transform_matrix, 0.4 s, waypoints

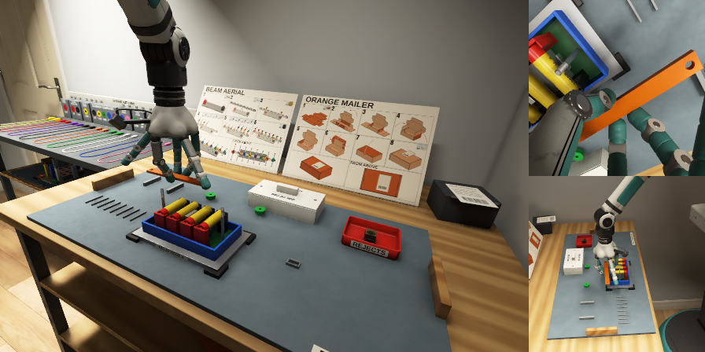R 636 59 115, 1 0 -100, 98 -20 1, 19, tips 0 -15 150, 113 -37 129, 11 15 149, -10 15 149, -111 -36 131. Base. Camera 166 -254 338, 90 21 -38, 25 -97 5
matrix: 0.200 0.980 0.008 0.636 0.980 -0.200 0.003 0.059 0.005 0.007 -1.000 0.115; gripper: 0.019; thumb: 0.000 -0.015 0.150; index: 0.113 -0.037 0.129; middle: 0.011 0.015 0.149; ring: -0.010 0.015 0.149; little: -0.111 -0.036 0.131
base: 0.000 0.000 0.000

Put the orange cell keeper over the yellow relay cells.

matrix: 0.209 0.978 -0.002 0.571 0.978 -0.209 -0.005 -0.006 -0.006 -0.001 -1.000 0.134; gripper: 0.004; thumb: 0.000 -0.011 0.147; index: 0.113 -0.037 0.130; middle: 0.011 0.011 0.148; ring: -0.009 0.013 0.147; little: -0.113 -0.037 0.129
